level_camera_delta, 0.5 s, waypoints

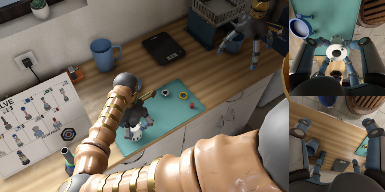R 398 834 838, 0 100 0, -99 0 -11, 195, tips 0 -110 179, 109 0 179, 0 109 179, -109 0 179. L -96 964 536, 0 100 0, 98 0 -19, 60, tips 0 41 178, 41 -1 178, -1 -39 178, -38 0 178. Camera 1050, -4 81 58, 100 5 0

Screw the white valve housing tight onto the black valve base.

R500500500t500500500m500500500 L480433488499499500485t500470485i458501476m501541477r540500477
